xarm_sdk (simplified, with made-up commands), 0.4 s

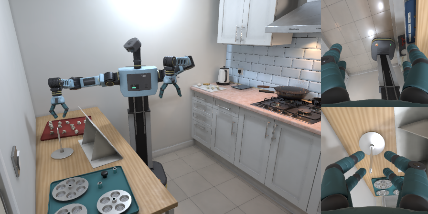R 409 -573 242, 20 2 -98, -8 100 0, 34, tips 19 -25 131, 19 25 131, -19 25 131, -19 -25 131. L 515 162 356, 0 0 -100, 0 -100 0, 112, tips 19 66 131, 19 -66 131, -19 -66 131, -19 66 131. Base. Camera 1876 -170 760, -93 18 -33, 20 98 -3
right.set_servo_cartesian([408.9, -573.2, 241.8, 179.9, 11.6, -175.2])
right.set_gripper_position(256)
right.move_thumb(18.6, -25.1, 131.3)
right.move_index(18.6, 24.8, 130.9)
right.move_middle(-18.6, 24.8, 130.9)
right.move_ring(-18.6, -24.8, 130.9)
left.set_servo_cartesian([514.8, 161.6, 356.0, -179.9, 0.2, 0.0])
left.set_gripper_position(850)
left.move_thumb(18.6, 66.1, 131.0)
left.move_index(18.6, -66.1, 131.0)
left.move_middle(-18.6, -66.1, 131.0)
left.move_ring(-18.6, 66.1, 131.0)
base.move(0.0, 0.0, 0.0)

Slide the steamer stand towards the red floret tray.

right.set_servo_cartesian([415.7, -576.2, 219.6, 179.7, 17.4, -172.8])
right.set_gripper_position(258)
right.move_thumb(18.6, -25.5, 131.0)
right.move_index(18.6, 24.5, 131.1)
right.move_middle(-18.6, 24.5, 131.1)
right.move_ring(-18.6, -24.5, 131.1)
left.set_servo_cartesian([513.5, 161.4, 356.8, -179.9, 0.1, 0.0])
base.move(0.2, 0.1, 0.0)
